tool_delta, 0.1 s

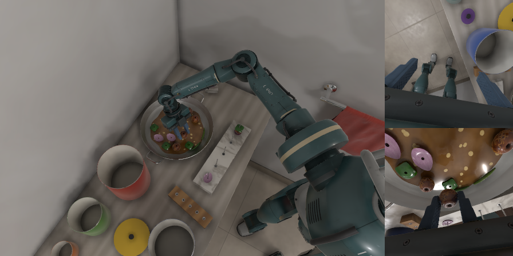R -32 1002 489, 28 91 -30, 75 -1 66, 32. L 27 780 -73, 0 100 0, -42 0 91, 110. Base. Camera 1083, 0 89 46, 100 -1 0

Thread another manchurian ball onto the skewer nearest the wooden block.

R458487496497499493499 L500500500 B500500500
